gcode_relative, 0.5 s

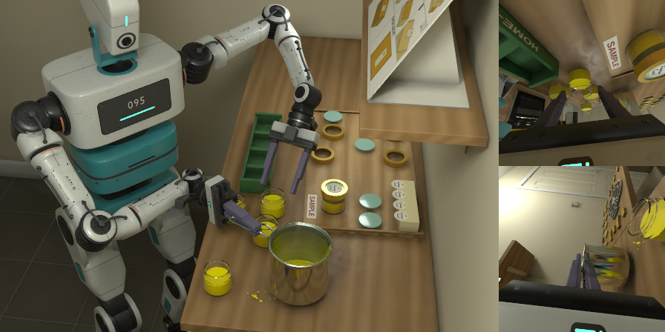R 527 83 152, 100 3 7, 7 2 -100, 6. L 367 287 80, 30 -63 -71, 90 43 0, 78. Base. Camera 1497 -656 1290, -63 47 -61, 61 80 -1

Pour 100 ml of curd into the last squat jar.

T1 G91 G1 X0.7 Y0.1 Z-14.4 A-1.5 B1.8 C0.1 S45.9
T2 G91 G1 X58.3 Y44.8 Z37.6 A9.8 B8.3 C11.1 S75.2
